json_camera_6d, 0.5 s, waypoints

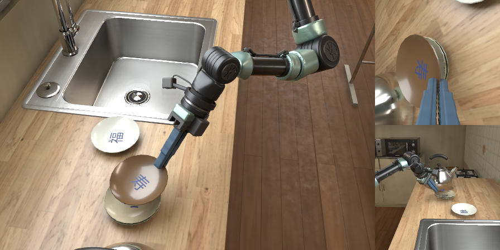R -56 81 777, -50 82 29, 54 3 84, 2. Camera 704, 0 -68 -74
{"arm": {"position": [-0.056, 0.081, 0.777], "rotation": [-0.680, -0.577, 0.451, 0.536, 0.028, 0.844], "gripper": 0.002}}

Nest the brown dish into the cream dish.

{"arm": {"position": [-0.071, 0.094, 0.770], "rotation": [-0.703, -0.561, 0.437, 0.522, 0.009, 0.853], "gripper": 0.000}}
